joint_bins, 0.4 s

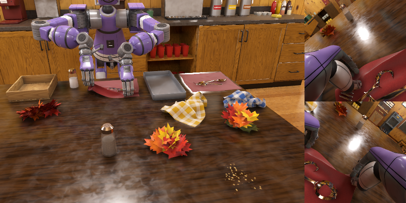R joints 121 39 -94 101 48 -68 71, 622 -113 817, 5 0 -100, 100 0 5, 0, tips 15 44 122, 22 56 125, 4 54 124, -13 52 122. L joints 116 25 -95 85 45 -64 72, 654 54 765, 3 0 -100, -100 0 -3, 17, tips 15 -33 124, 21 -65 125, 4 -64 125, -12 -64 122. Torso joints 293. Base. Camera 1770 -12 1258, -88 16 -44, 18 98 0

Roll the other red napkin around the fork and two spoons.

128 128 128 128 128 128 128 0 128 128 128 128 128 128 128 128 128 128 128 128 128 128 128 128 128 128 128 0 129 114 123 128 136 126 128 133 126 128 129 128 128 128 128 128
